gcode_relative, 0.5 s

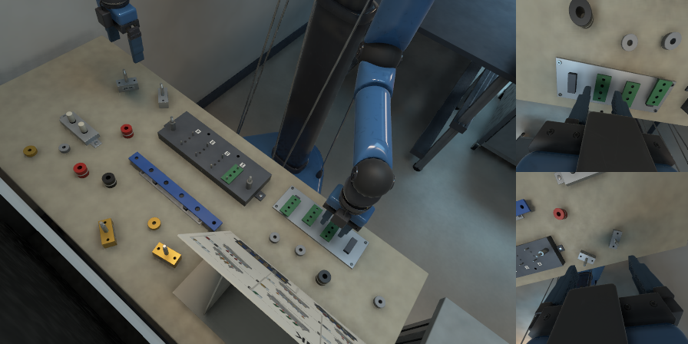R 422 -302 982, 0 0 -100, 0 -100 0, 94. L 338 385 851, 0 0 -100, 10 -99 0, 41. Base. Camera 775 408 1588, -46 -29 -84, -69 72 13

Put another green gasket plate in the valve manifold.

T2 G91 G1 X1.3 Y1.2 Z-19.3 A0.0 B0.0 C-0.9 S40.7
